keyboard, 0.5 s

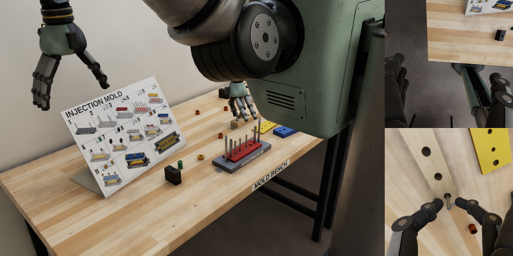R 175 597 1314, 3 100 -8, 44 -9 -89, 18, tips 0 -18 145, 23 101 131, 0 17 146, -23 103 129. L -272 242 687, 0 100 0, 72 0 69, 126, tips 0 76 145, 23 -74 147, 0 -74 147, -23 -74 147. Base. Camera 655, -2 45 89, 100 4 0

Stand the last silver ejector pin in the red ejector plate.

R> f2 x3 thumb 0 3 0 middle 0 -3 0
